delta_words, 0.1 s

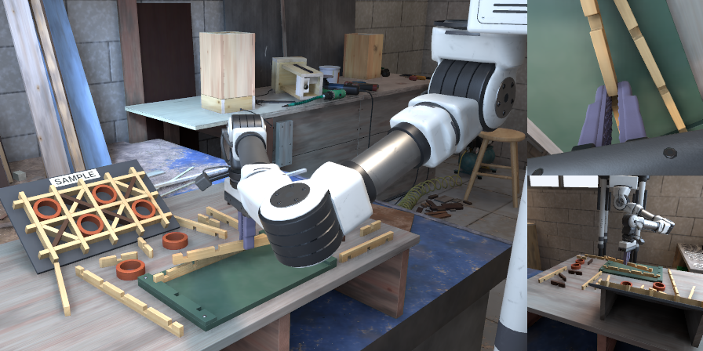R -30 461 996, 0 100 0, -46 0 89, 8. Base. Camera 515, 0 31 95, 100 -1 0

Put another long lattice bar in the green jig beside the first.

R left 6 down 3 near 25 ccw 10 close 8 B500500500
